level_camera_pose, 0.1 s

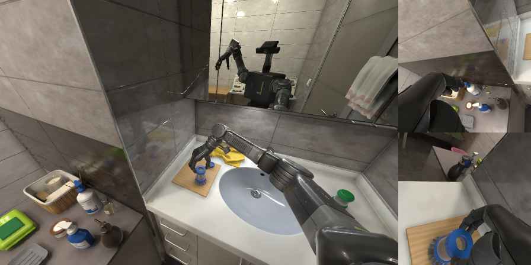R 9 513 485, 0 100 0, -96 0 -28, 44, tips 15 16 125, 24 76 125, 6 75 125, -10 42 56, -22 41 51. L -321 136 99, 0 100 0, 32 0 -95, 96, tips 15 12 123, 21 -106 124, 4 -106 125, -13 -107 122, -28 -104 102. Base. Head -18 31. Camera 615, 0 52 85, 100 0 0
R502628371500600500404500472044t500500500i500500500m500500500r500500500l500500500 L420534275500600500532500405096t500500500i500500500m500500500r500500500l500500500 B500500500 E500500

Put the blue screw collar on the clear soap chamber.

R502629371500600500403500477029t502531492i498483496m500485495 E501500
